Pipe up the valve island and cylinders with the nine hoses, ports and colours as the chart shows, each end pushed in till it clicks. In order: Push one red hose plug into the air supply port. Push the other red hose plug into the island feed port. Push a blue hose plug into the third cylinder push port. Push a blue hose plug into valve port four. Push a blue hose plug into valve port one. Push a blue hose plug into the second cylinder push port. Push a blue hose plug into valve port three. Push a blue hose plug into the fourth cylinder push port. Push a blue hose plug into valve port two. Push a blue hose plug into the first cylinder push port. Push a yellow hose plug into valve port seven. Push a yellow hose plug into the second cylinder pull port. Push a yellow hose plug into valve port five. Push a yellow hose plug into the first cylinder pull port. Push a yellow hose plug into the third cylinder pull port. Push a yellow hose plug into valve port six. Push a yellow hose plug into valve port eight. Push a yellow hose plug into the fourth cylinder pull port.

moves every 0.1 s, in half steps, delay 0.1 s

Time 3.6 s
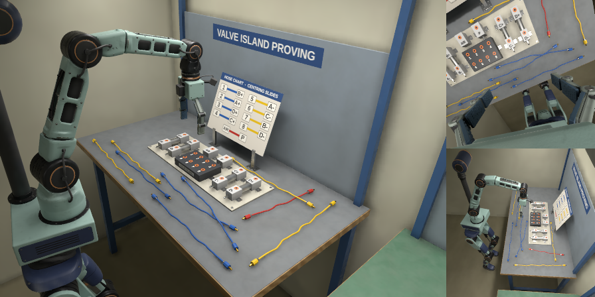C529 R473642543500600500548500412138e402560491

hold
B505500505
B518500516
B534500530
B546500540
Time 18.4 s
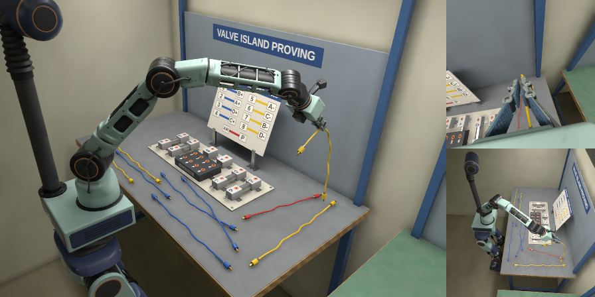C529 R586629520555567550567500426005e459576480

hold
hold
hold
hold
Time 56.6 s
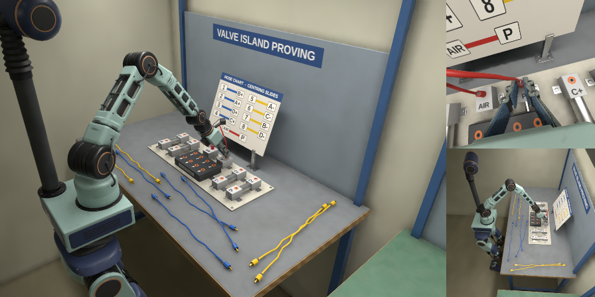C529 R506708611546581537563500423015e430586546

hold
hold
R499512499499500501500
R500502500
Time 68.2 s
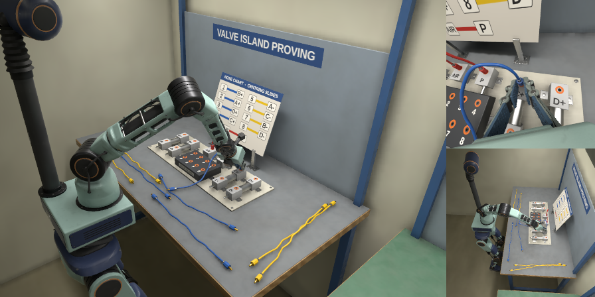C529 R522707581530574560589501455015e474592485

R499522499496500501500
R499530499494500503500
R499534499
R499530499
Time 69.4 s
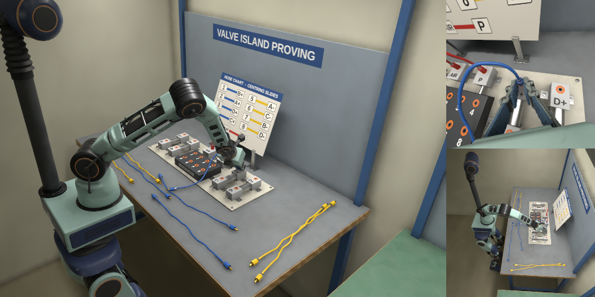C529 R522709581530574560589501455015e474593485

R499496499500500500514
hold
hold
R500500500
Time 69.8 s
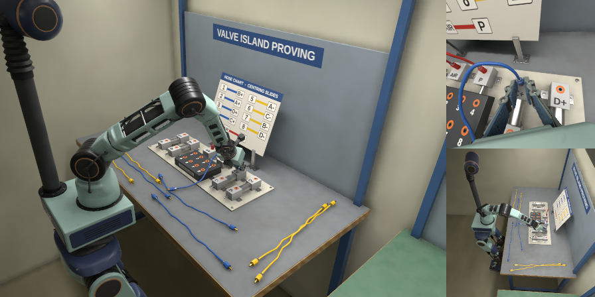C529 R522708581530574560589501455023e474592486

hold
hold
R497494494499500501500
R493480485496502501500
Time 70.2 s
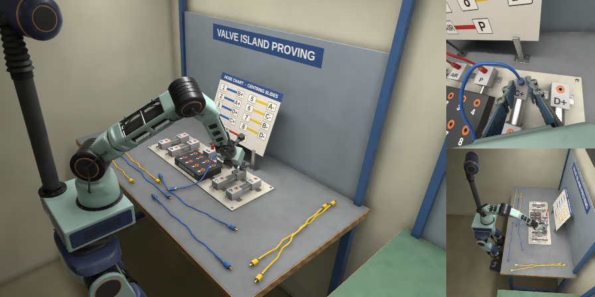C529 R522708581530574560589501455029e474592486

R480462472490506502500
R460448461483510506500
R446450461478514512500
R437462470476518516500
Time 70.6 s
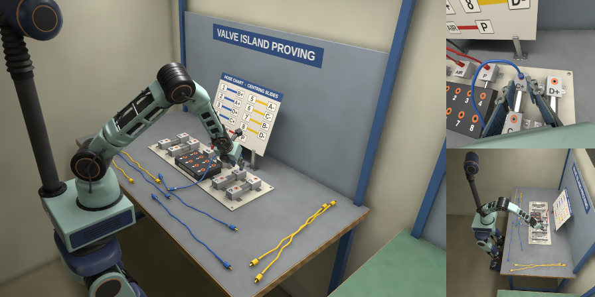C529 R517701575530579553587500451029e464580490

R436474480475520517500e392444588
R436482485473520519500e401464582
R436486488473520519500e416478572
R436488491475520520500
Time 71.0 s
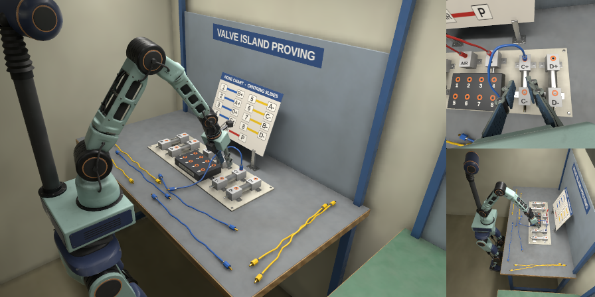C529 R503695570525591534580501440029e441567507

R438492490475520520500
R438494490475520520500
R436498491475520523500
R436500494478520526500
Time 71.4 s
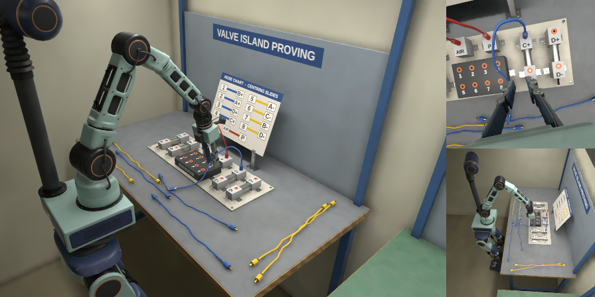C529 R489693568514598514570500428029e430565516

R439502494481518526500
R438500492481518526500
R439504491481520526500
R442506491482520527500
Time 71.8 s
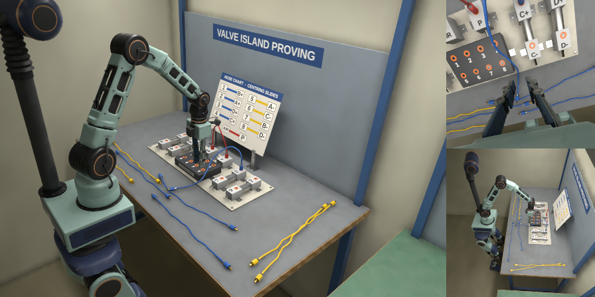C529 R475693566496600498558500419029e428566521

R443510489483518529500
R445516491485518527500
R448528491486518528500
R453542491488518530500
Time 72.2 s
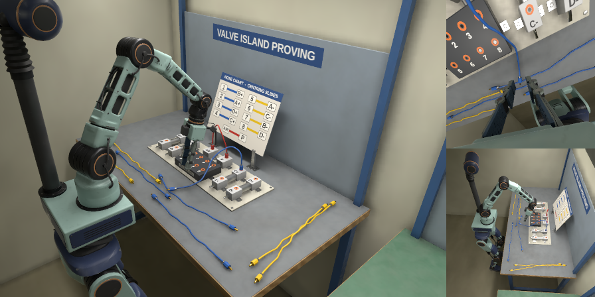C529 R463695564475596487545500411029e432571526

R466552492489516526500
R480554495493514518500
R490544496497508511500
R497530497499504507500
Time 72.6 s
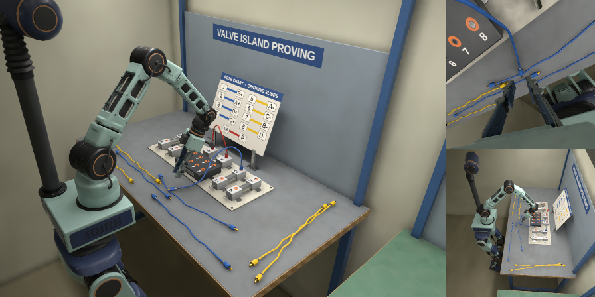C529 R455706562456588484534500406029e440580533

R497514500
R499506499500502500500
hold
R500500500500500500500
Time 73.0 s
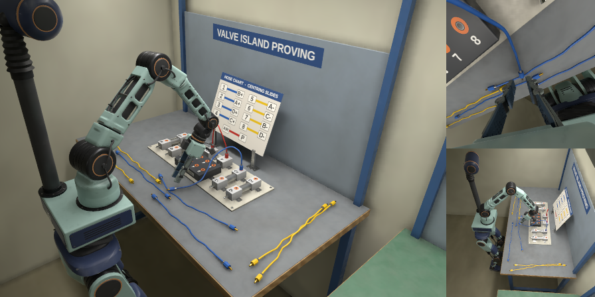C529 R454710562453587484532500405029e443583534

hold
hold
hold
R501508499496502513497
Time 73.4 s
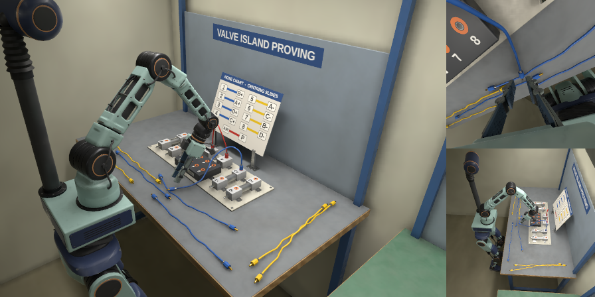C529 R454710562453587484532500405029e443583534

R501516496492504526500
R501522496491504530500
R499524496492504528500
R496528496492504528500
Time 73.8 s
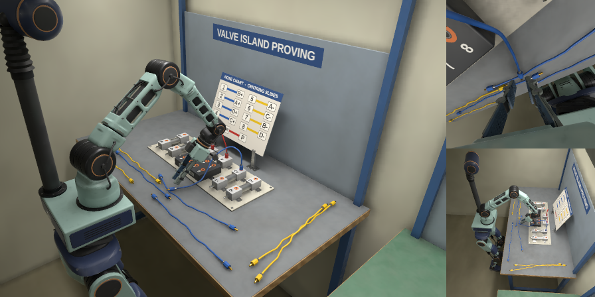C529 R454713561440578481530500405026e451592537

R494530494492504526500
R490530496495504517500
R490524496499502507500
R491516497
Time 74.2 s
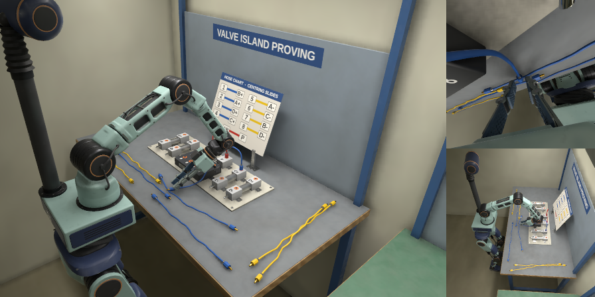C529 R453719560427565479527500404026e460606539

R496508499
R497504500
hold
hold
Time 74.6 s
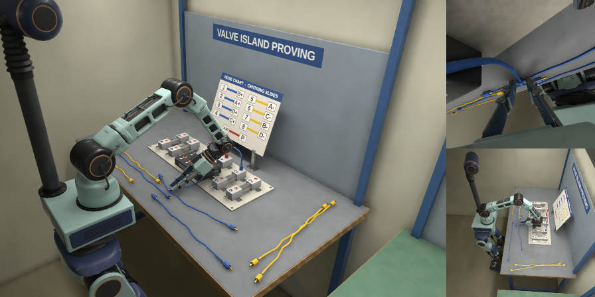C529 R451721560426564479527500404026e460608540

hold
R500500500500500500473
hold
hold
hold
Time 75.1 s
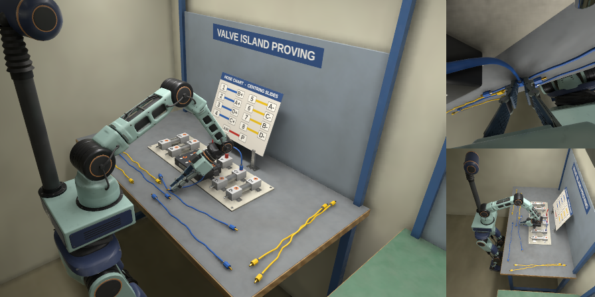C529 R451721560426564479527500404016e460608540

hold
hold
R500486500500500497500
R500462500503498491500
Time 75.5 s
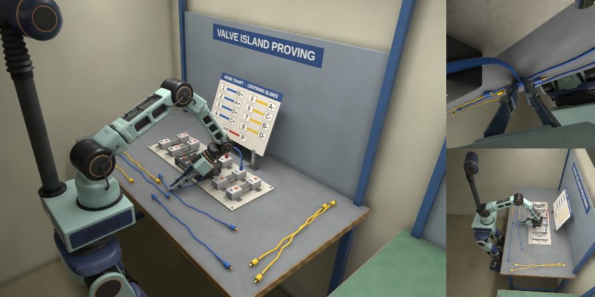C529 R451721560426564479527500404015e460608540

R501440504505496483500
R506424508508494474500
R513428515509490470500
R520446520511490469500
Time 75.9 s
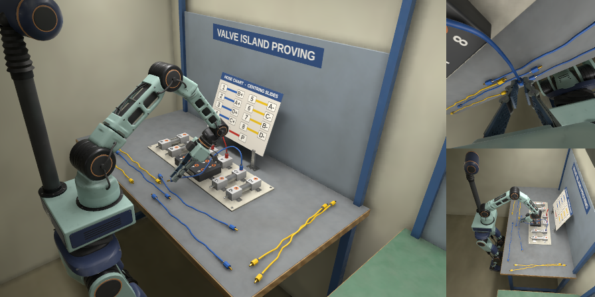C529 R453707561438576480531501405015e452593536

R524464524511490469500
R529470525512490467500
R529476525512492467500
R527480524512492467500
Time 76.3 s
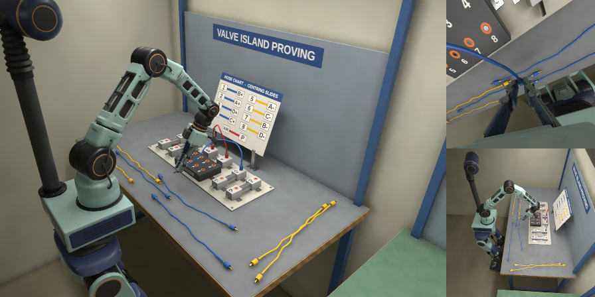C529 R458699567460590484538500407015e440579532

R529482525514490466500
R529484525515490467500
R527486524517492469500
R527488524517492469500
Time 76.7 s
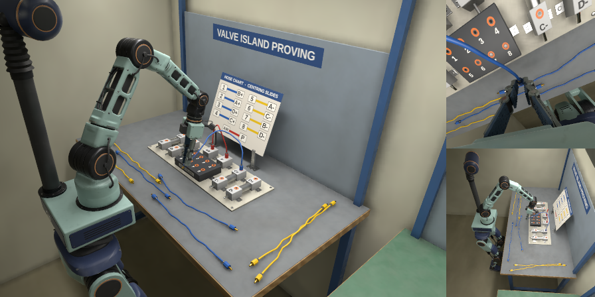C529 R464695572485599492544500410015e430571528

R530490524517490469500
R530492524518490467500
R530494524518492467500
R529494522518492467500
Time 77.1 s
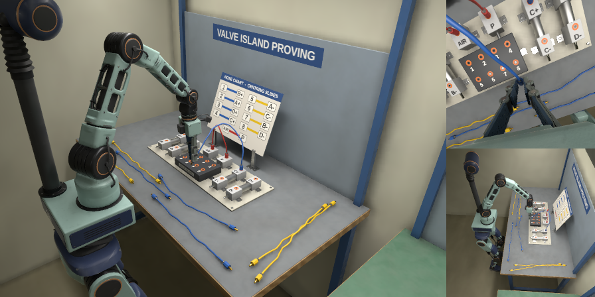C529 R471693577509599505551500414015e423566523

R531494522519490469500
R531496522519490471500
R534498522519492471500
R534500525521492470500
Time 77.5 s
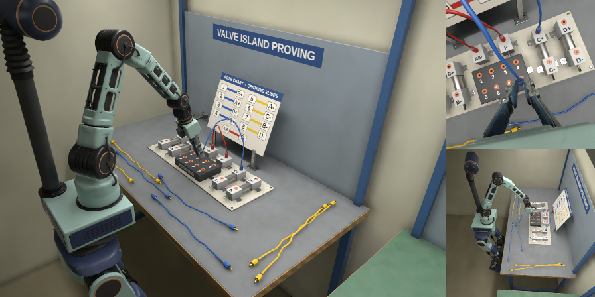C529 R478692583530593521557500418015e417563522

R539506529521492470500
R549514536521492470500
R546526533518492476500
R530540521511496486500
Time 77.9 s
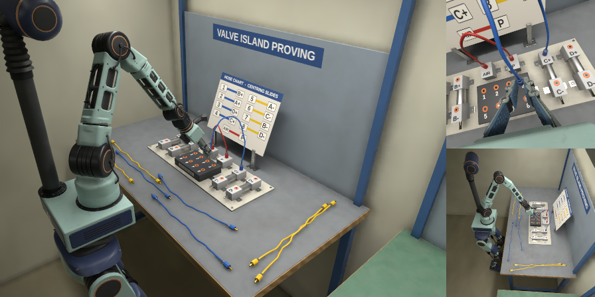C529 R487695590547580537562500422015e412567530

R514538508504500493500
R506528503
R501516501
R501508499
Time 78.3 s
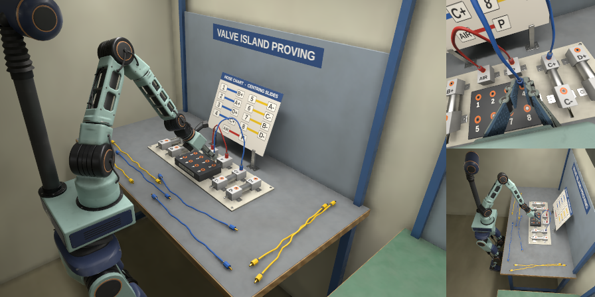C529 R489702592550577540563500422015e412574540

hold
hold
hold
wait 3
R496508501504500499500
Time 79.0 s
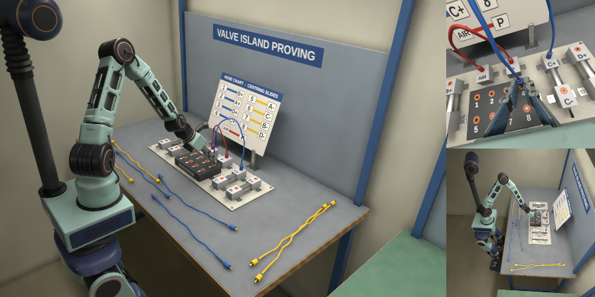C529 R490702591550577540563500422015e412575540

R493516502507500498500
R497514500
R500508500
R500508500
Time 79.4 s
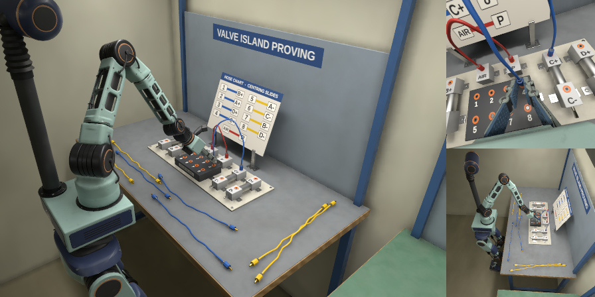C529 R489705592551575542563502422015e412577543

R500510500
R500514500
R500516500
R500516500
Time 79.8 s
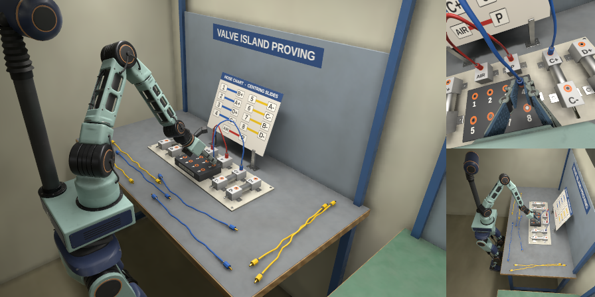C529 R489707591551575543563502422015e413578544

hold
hold
hold
R500514500
R500520500497500503500
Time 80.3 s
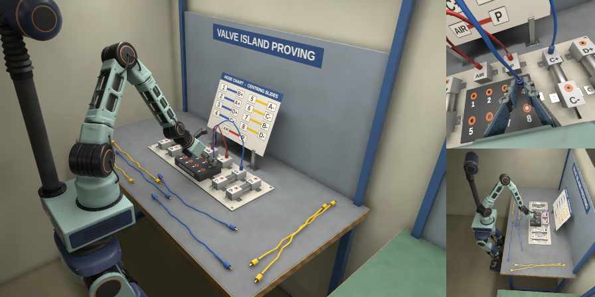C529 R489708592551575543563502422015e413579545

R500528500
R499532499496498504500
R499530499
hold
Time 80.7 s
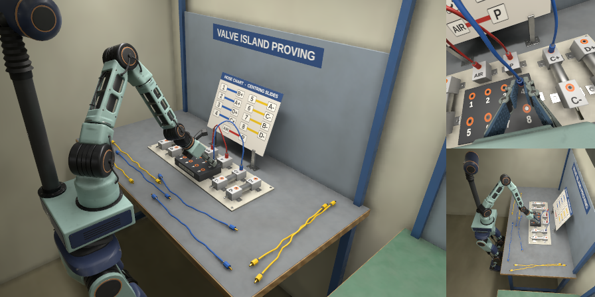C529 R489710592551574544563502422016e414580546

hold
R499512499497500503500
R499502499
R500498500497500500500
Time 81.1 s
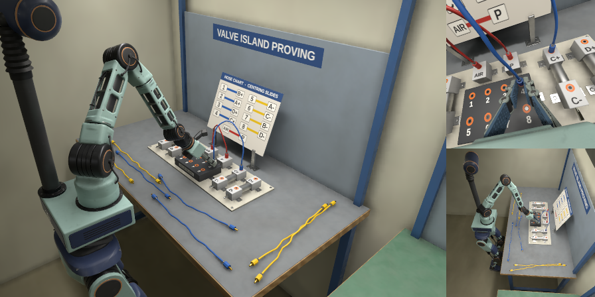C529 R489710592551574544563502423015e414581546

hold
R500496500500500500500
hold
hold
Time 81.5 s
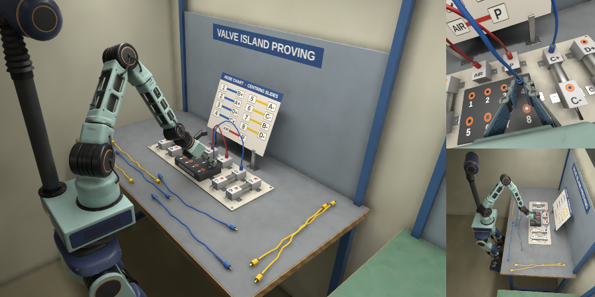C529 R489710592551575543563502423015e413580546

R500496500500500500514
hold
R499498499
hold
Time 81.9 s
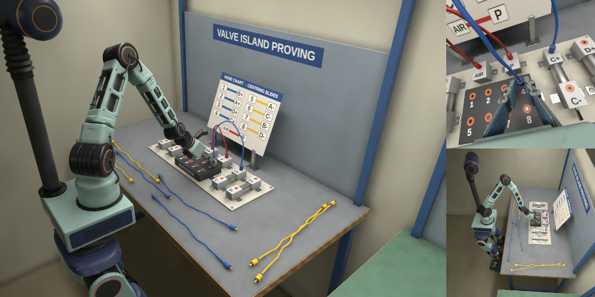C529 R489709592550575543563502423025e414580545

hold
hold
R496494496499502501500
R486480489496504501500
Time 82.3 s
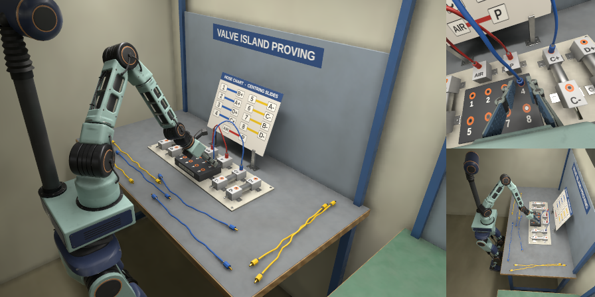C529 R489709591550575543563502422030e413580545

R473464479492510506500
R460452467487516513500
R457454461488522519500
R460468461486524523500
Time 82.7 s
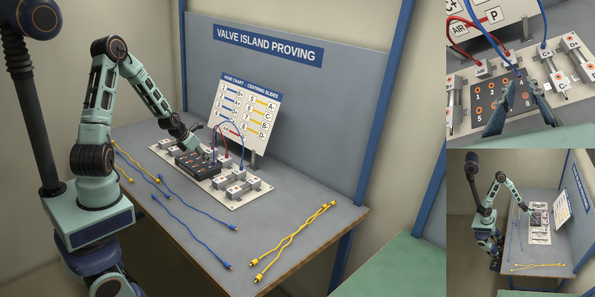C529 R482700586549581533556500417030e407572538

R466480464486524526500
R470486465488526524500
R471490464488526524500
R471492466489524526500
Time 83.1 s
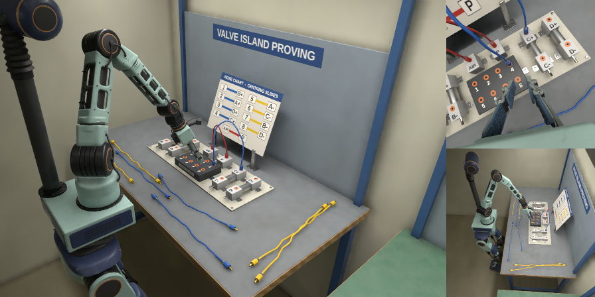C529 R475696578538591516539500408030e404566529

R474494466492524526500
R477494466492524526500
R475494465493524527500
R475496465496524527500
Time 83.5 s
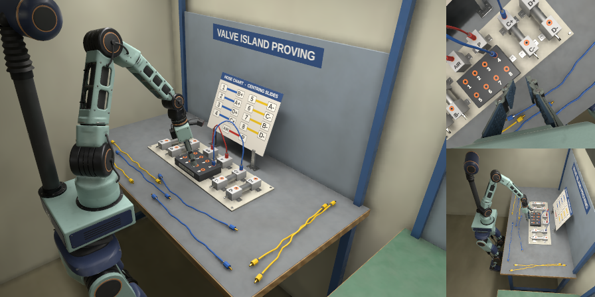C529 R469694570522597505521500402030e407564525

R478496465496524527500
R477498466496524527500
R475498465499526527500
R477498464500524525500
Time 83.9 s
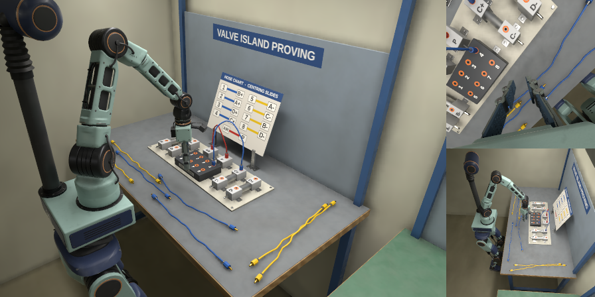C529 R464694562502600500503500400030e412563522

R478498462502524527500
R477500464502524527500
R478500465503524528500
R478502465505524527500
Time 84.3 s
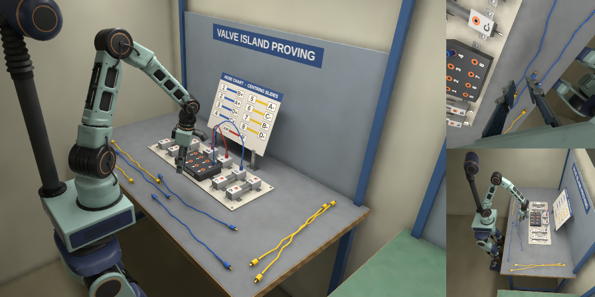C529 R459693554482598503484500401030e417562519

R480502464506524525500
R478502462507524524500
R478504462509524525500
R477506464509524525500
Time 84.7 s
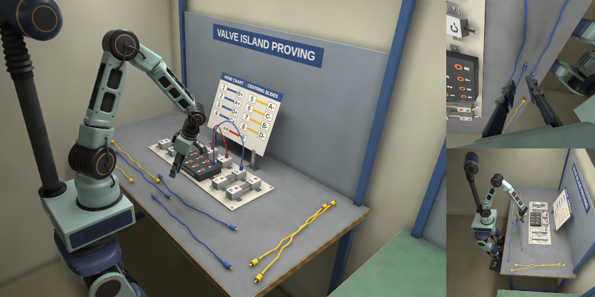C529 R454694546465593513465501406030e423562516

R478508465510524524500
R478510465512524522500
R480512466512524522500e544518501
R480516469513524524500
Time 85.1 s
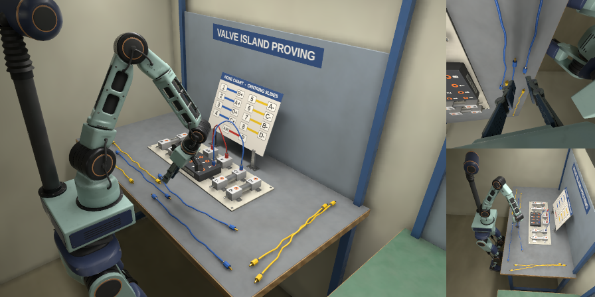C529 R449696538453583529448501414030e431564513

R483526475514524522500
R486536480517524520500
R490542487514520517500
R494542494510516513500
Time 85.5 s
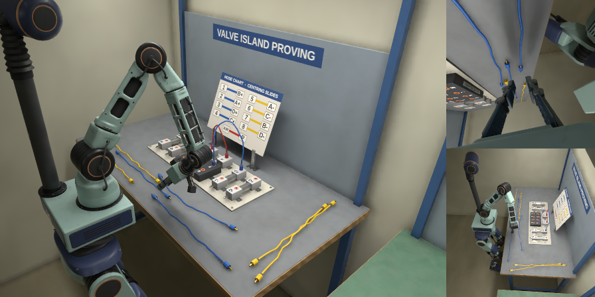C529 R445702533447570547433500425030e445571514

R497532500509512508500
R499520501504508504500
R500510500501504501500
hold
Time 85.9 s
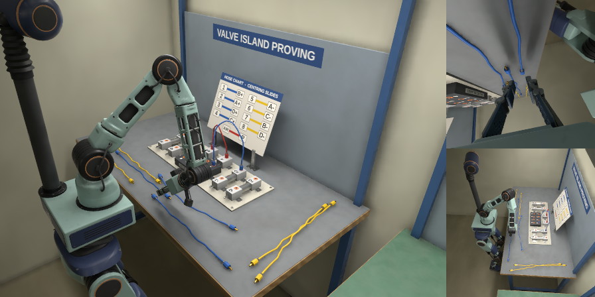C529 R444708533447564555428500431030e457580514

R500500500500500500500
hold
hold
R486510509500504500497
R469522517500508500500
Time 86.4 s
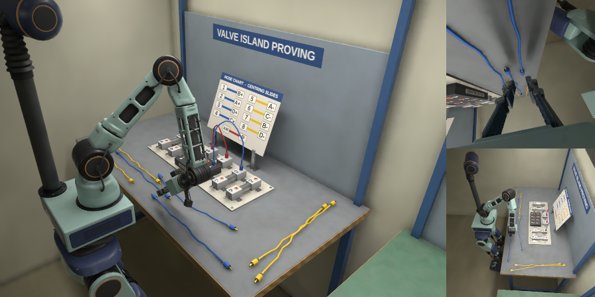C529 R444709533448564556427500431030e457581514

R462526522499510499500
R465526522499510499500
R471530522500506500500
R479534522
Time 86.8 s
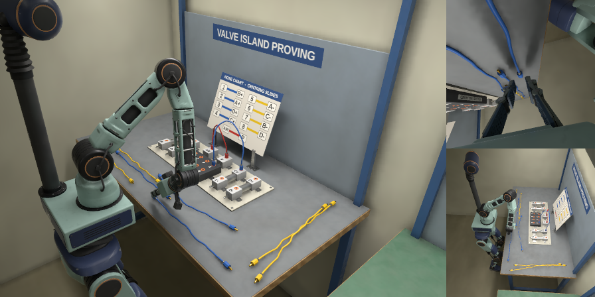C529 R436715538452565559423500437027e459583516

R486532517
R490524510
R496514504
R500506503
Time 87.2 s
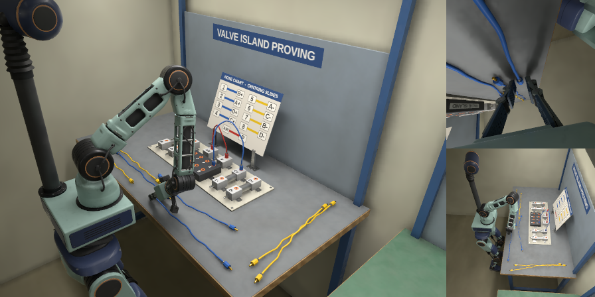C529 R433721541452564559423500437027e463589519

hold
R500502500
hold
R500500500
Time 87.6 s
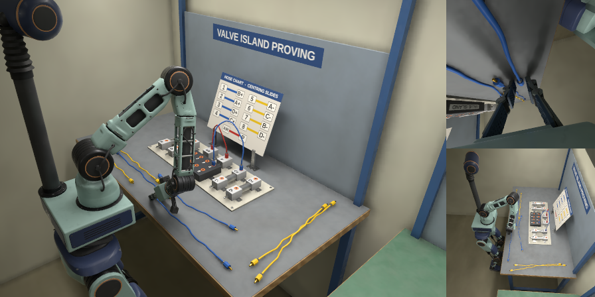C529 R433721541452564559422500437027e463590519

R500500500500500500473
hold
hold
hold
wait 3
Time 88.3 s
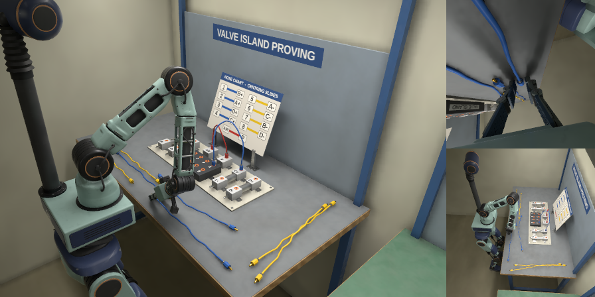C529 R433721541452564559422500437021e463590519

hold
R500496500499500499500e490494507
R500474503496496496500
R499450507491492492500
